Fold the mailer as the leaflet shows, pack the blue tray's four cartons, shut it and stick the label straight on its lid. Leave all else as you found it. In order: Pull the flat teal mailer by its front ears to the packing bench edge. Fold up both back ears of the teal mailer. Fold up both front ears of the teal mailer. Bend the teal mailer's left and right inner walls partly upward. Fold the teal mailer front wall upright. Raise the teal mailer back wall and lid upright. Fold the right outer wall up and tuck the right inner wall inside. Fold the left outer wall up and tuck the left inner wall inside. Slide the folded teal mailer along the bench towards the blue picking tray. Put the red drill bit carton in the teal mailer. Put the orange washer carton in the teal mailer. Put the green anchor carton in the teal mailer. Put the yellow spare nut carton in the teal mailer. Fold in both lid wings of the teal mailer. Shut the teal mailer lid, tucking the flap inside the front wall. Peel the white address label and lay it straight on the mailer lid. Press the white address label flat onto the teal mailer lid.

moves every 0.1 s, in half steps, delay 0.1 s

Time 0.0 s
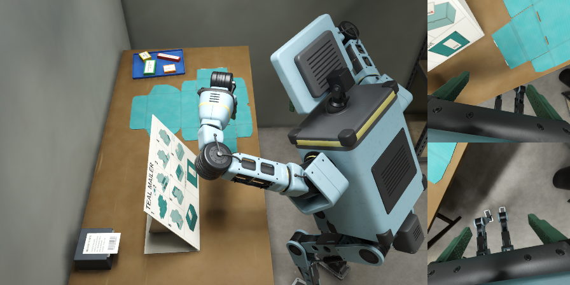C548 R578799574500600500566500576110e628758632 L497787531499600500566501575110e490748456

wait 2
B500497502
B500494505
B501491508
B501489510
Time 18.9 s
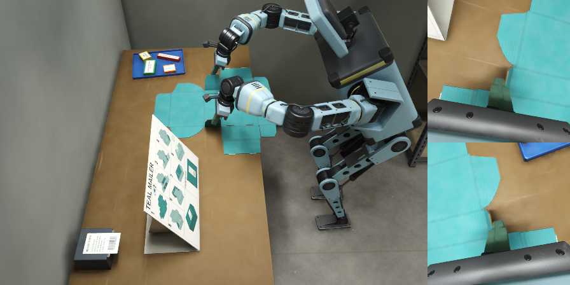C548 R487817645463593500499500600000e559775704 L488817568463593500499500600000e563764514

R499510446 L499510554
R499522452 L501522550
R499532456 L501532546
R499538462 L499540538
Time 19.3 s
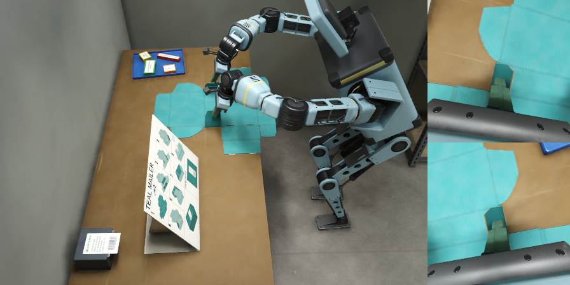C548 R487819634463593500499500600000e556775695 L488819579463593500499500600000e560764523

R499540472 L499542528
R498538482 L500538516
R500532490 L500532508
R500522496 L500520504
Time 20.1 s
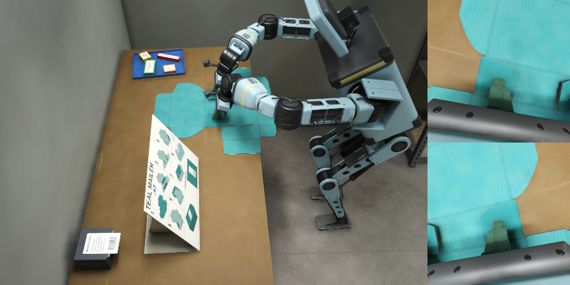C548 R487829627463593500499500600000e555779690 L488829586462593500499500600000e558768528

R521406555486498486500 L519406444512504484500
R548444569482496482500 L546444431516504482500e534478419
R576482574483496480540e541500605 L576482424516502480540
R594508574485496480540 L594504424516502480540
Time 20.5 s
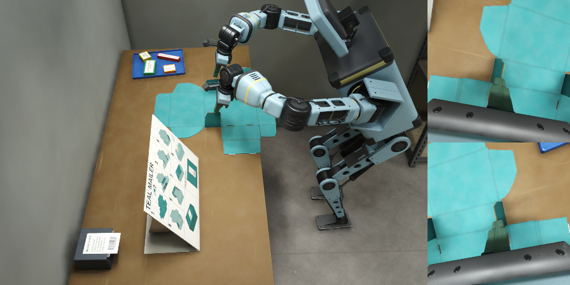C548 R492809638471595491498509600000e558772701 L493809575471595508501492600000e563761516

R598516574484496482540 L598514424516504480540
R594528574482496482540 L592528424516504480540
R590540578483498480540 L586538422516504480540e568532410
R584546578485498480539 L582546420516504480540e572536418
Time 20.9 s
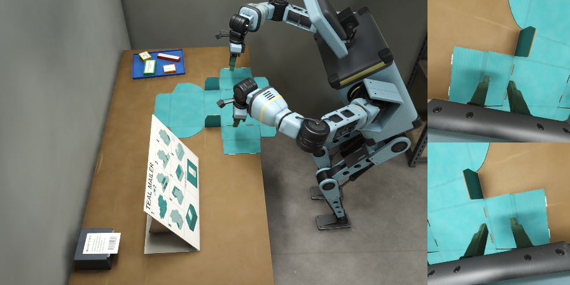C548 R512812654484596479497521598051e571776724 L513812559484597521501479598042e576766494

R580546576485496480500 L578546422516502480533e574536428
R564540562486496484500 L564540436512502484500e563530446
R545530545490498488500 L545530453508502488500
R523516525 L523516477
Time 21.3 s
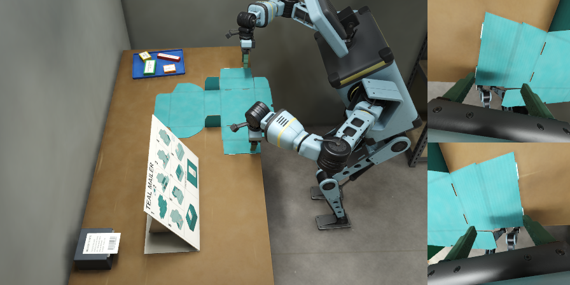C548 R528821670497595468499532595090e587782740 L529821543497595532500468595090e591773478

L506506492
R500502502500500498500 L500500500500500498500
L500500500
R500500500
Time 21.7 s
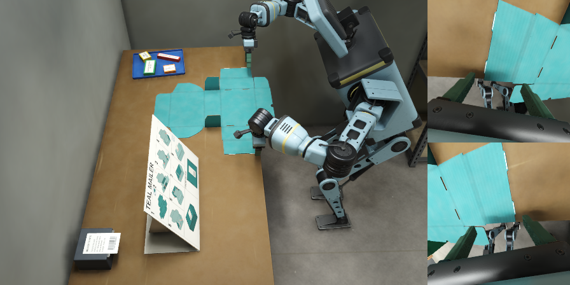C548 R531823673500594466500534594090e590783742 L532823540500594534499466594090e594774476

R502500498 L502502502
R510502494506500500500 L510504506494500500500
R518506492514500500460 L520506510486500500460
R526508489520500500460 L530508515480500502460
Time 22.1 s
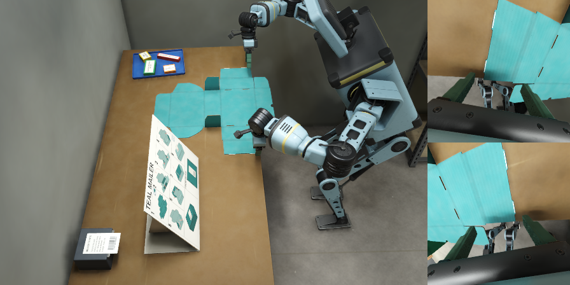C548 R532823673500594467500533594090e590783742 L533823541500595533499467595090e594774476

R534510485524500501460 L536510517476500501460
R536510483526498501460 L540510517474500499460
R536510485526500501460 L542510519474500499460
R536510485526500499460 L539510521474500499460
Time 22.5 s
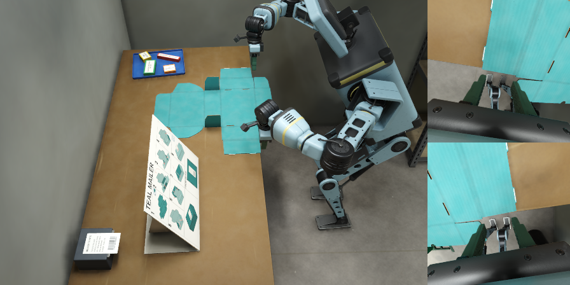C548 R539825670500599484499516599042e587782740 L540825544500599516499484599042e591772478

R534512485524500499472 L537514521476500499472e473482523
R522528481 L523530521486500500500e475492521
R509546478504500500500 L507544522
R501548478 L501548522
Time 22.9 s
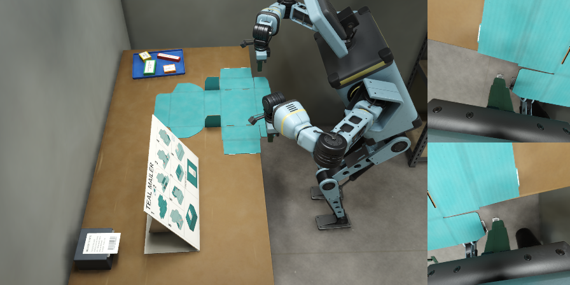C548 R545829666500600499499501600000e582781736 L547829549500600500499500600000e586769483

R499540478 L499542522500500498500
R499520478 L499522522
R501508478 L499506522
R500500484 L500498514
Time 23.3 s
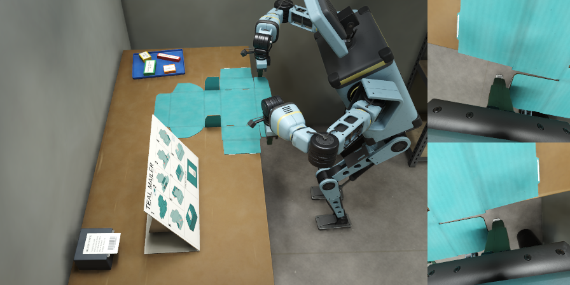C548 R545837662500600500499500600000e578785733 L547837554500600500499500600000e582772486

R500494494 L500494506
R500484494 L502484504
R500474494 L502474506
R500470492e494480496 L500470508
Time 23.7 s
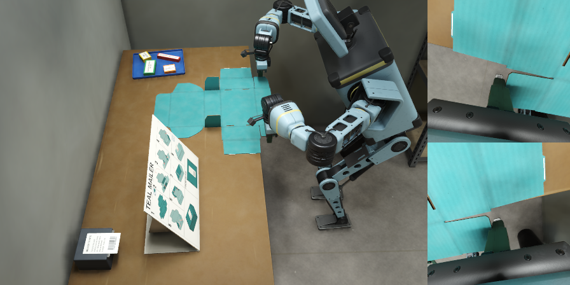C548 R545836660500600500499500600000e577785731 L547836555500600500499500600000e581772487

R502472490 L502472510
R510478492 L510478508e502486500
R522484493 L522484505e506484498
R538492495 L536492503
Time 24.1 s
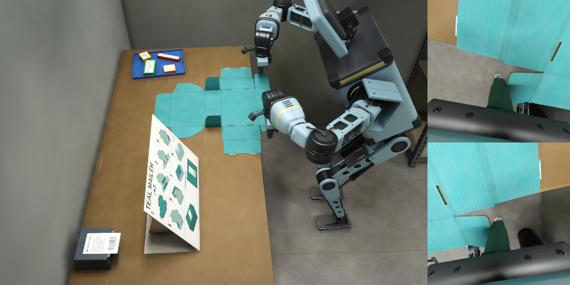C548 R546830659500600500499500600000e576781731 L548830557500600500499500600000e581769488

R546498497 L544498499
R542500499 L538498499
R530498499 L528498501
R514486492 L514486506
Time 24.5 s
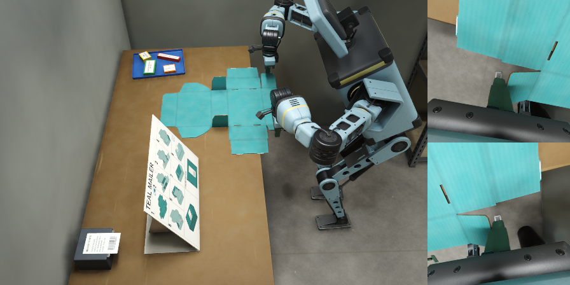C548 R555829658499600500499500600000e578781733 L556829557500600500499500600000e583768485

R504472484 L504474514
R501462476 L499464524
R499460470 L501460532
R499464462 L501462538500502500500
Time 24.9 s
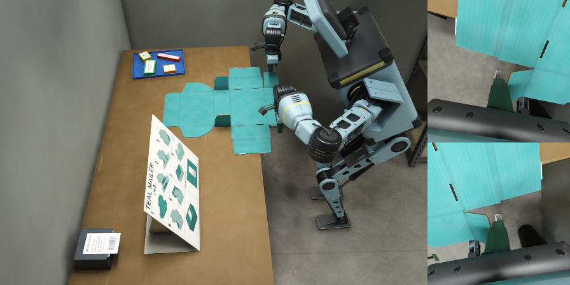C548 R557824655500600500499500600000e576779730 L558824560500600500499500600000e582766487

R499472458 L499472544e473474537
R499486450 L499486550e469478543
R499496444 L501496556e467482547
R499506444 L503506556
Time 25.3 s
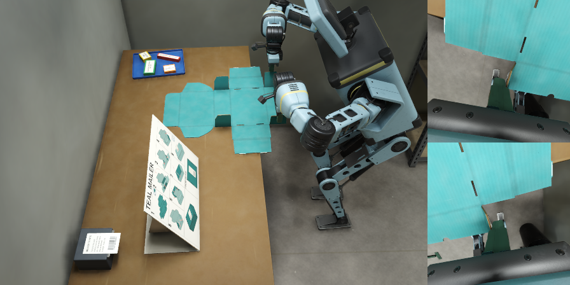C548 R557818646500600500499500600000e569775722 L557818569500600500500500600000e576761495

R499512448e471496451 L501510552
R499520450 L499520548
R499530454 L499530546
R499538462 L499538538
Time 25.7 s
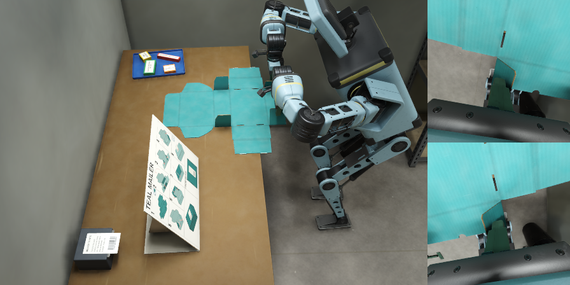C548 R557821634500600500499500600000e563775712 L558820580500600500500500600000e569760505

R499540472 L501542528
R500538482 L500538518
R500532490 L500534510
R500526496 L500526504
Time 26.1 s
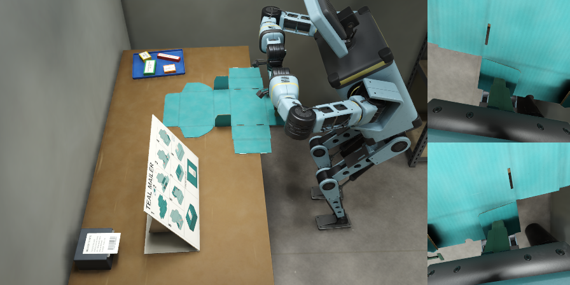C548 R557828628500600500499500600000e560780706 L558828587500600500500500600000e565764511

R500510500 L500510500
R500462506 L500462494e510472490
R500412518 L500412482502500500500
R501394540492500500500 L501392460508500500500
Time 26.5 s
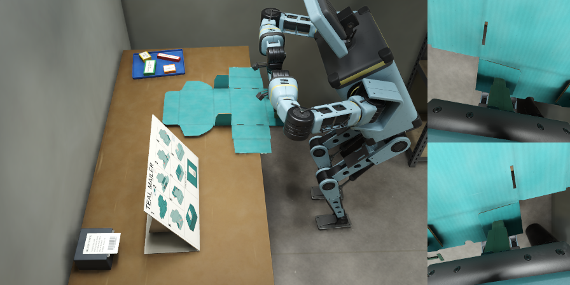C548 R557829628500600500499500600000e560780706 L557829587500600500500500600000e565764511

R498402562484500500500e546462579 L498402436516500500500
R486430588480500500500e567482604 L484430414520500498500
R473462601480500500540 L470462399520500498540
R463496609480500500540 L459494393520500500540e580540408
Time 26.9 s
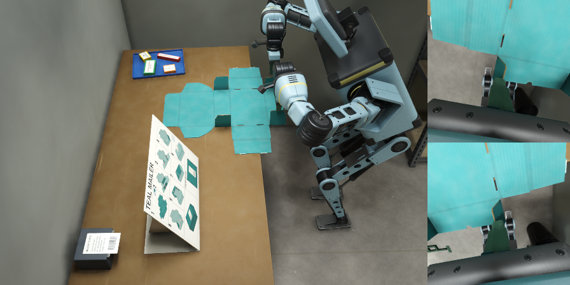C548 R556810638499600492499508600000e569772721 L557810577500600508500492600000e577759495

R459520607480500500540 L457520393520500500540e582546418
R460548599480500500540 L458550399520498500540
R466568583482500500540 L464568415518500500540
R472566565486500500540 L472566435516500500540
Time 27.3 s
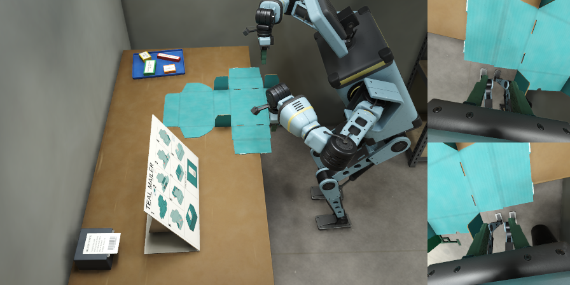C548 R547812663500597474499526597045e588780741 L548812552500597526499474597050e594769477

R481550546488500500530 L479548455512500500500
R491526524 L489526476
R498508508
hold
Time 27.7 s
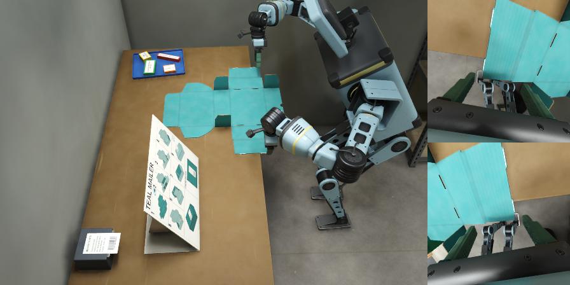C548 R543823674501594465500535594089e597785746 L544823541500594535500465594090e602776472

hold
hold
R494542494 L498542508500498500500
R490576484500498500500 L498576518
R493562470 L499562532e478512511
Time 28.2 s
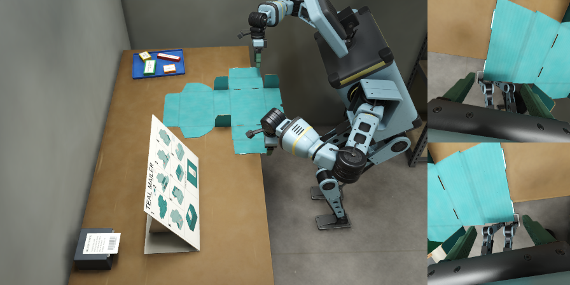C548 R542826673500594466499534594089e597786746 L543826542500594534499466594090e601777472

R497520460e474502485 L499518540
R501482468e480490490 L501480532
R500458484502500502500 L502460516
R500456486508500502500 L502458514492500500500
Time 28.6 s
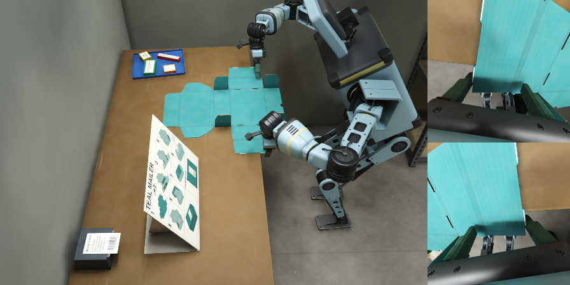C548 R541833667501594467499533594091e593788744 L543833548500594533499467594091e597778474

R500466486516500500485 L502466514482500500485
R500472486524498499500 L500472514476502499500
R500474486528498499461 L500474514472502499470
R500478492526500501500 L500480508472502499500
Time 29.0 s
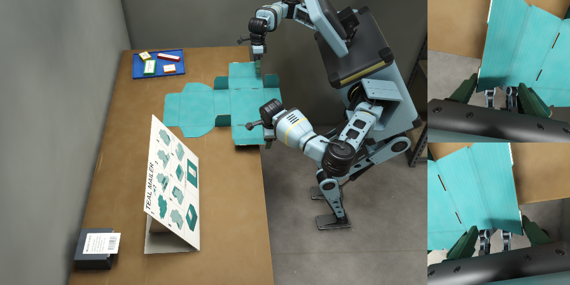C548 R541825666500598478499522598076e587784740 L543824549500598522498478598076e592773478

R500484498522500501460 L500484504478500499460
R500490484520500500460 L500488518482500500460
R499492466516500500464 L501494532486500500464
R499496472 L501500528490502500500
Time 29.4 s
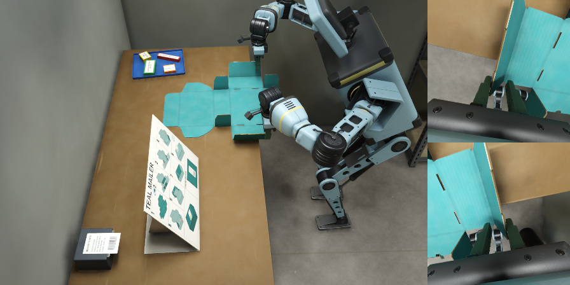C548 R542821665500600494499506600029e579780733 L543821550500600506498494600029e585768484

R498498490502500498500 L498498512
R496482500 L494482508500500500500
R490464502e498478498 L488464518
R478448501 L477448539
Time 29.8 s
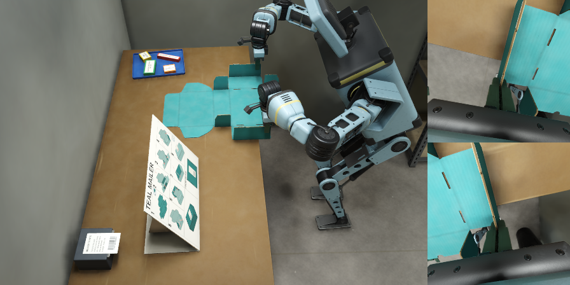C548 R541819661500600500499500600002e575779729 L543819555500600499499501600002e581766488

R468440501e490460486 L464438561e463464555
R460442495e489452480 L456440581e454460575
R458452487e485460476 L456450589504502500500e454466583
R466466481e487468476 L464466581
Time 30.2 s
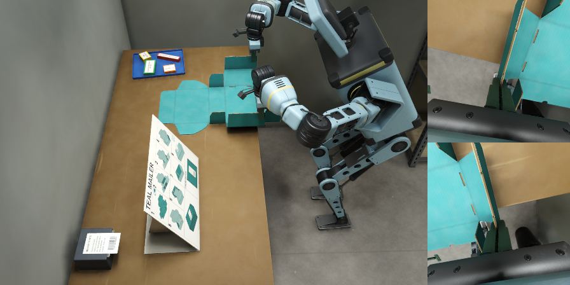C548 R535807661500600501499499600002e573771726 L536807566501600498499502600002e573759500

R477478477e491470480 L474482563
R486490484e496482490 L485494538
R494498494496502502538e502492500 L492502514504500502538
R498498504 L496502500504500502500
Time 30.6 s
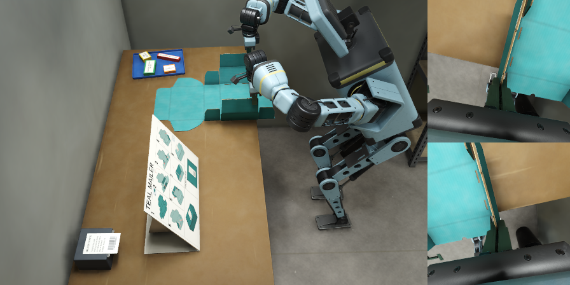C548 R530801657501600501499499600002e570765721 L531801578501600498499502600002e567755512

R498488512498500502540 L498490490504500502540
R499466524500500502540 L501464476502500502535
R501450526500504502536e520462510 L499448474502496500530
R504464488494526506500e512462500 L480462508500470500500
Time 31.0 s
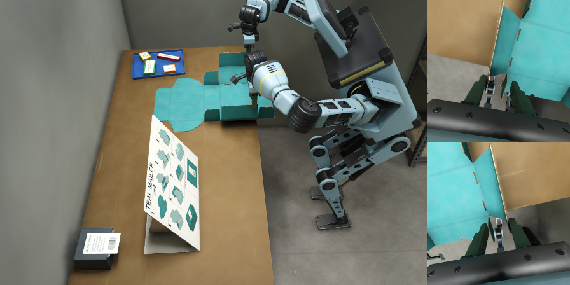C548 R530800659500600500500500600041e572763723 L531800577500600500500500600047e568754510

R507490446490550510500e496478486 L461486549500444500522
R520514430488562510500e492490486 L448504569500432500500
R536522433488564512500 L444512569500428498500
R548526437488564514500 L446516567500428500500
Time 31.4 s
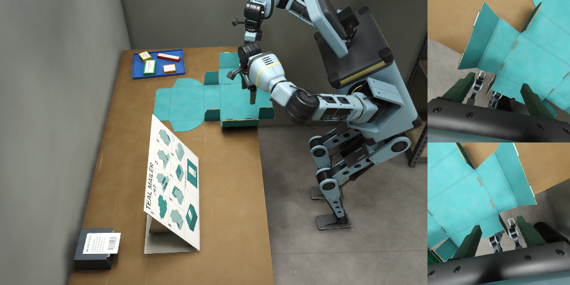C548 R532795652493600495530507595070e573758722 L523794583500600500466500594090e565751520

R547532441486564514500 L450526565500430500500
R543544451486564512500 L459546551500430500500
R539558465486564512500e494498490 L471566535500430500500
R535566479486564512500e494506494 L484580518500430500500
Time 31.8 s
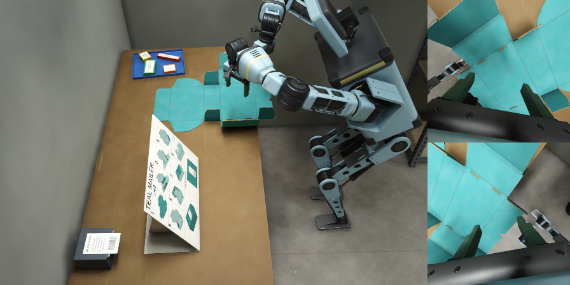C548 R542802640480598492568519570070e572757720 L513800596501600500423500564090e560753536

R532572489486566512500e488518492 L496586508500428500500
R528576495488566512500e480524484 L500590500500430500500
R526574497488562512500e479522479 L500588498500438500500
R522560499490550510500 L500580498500462500500
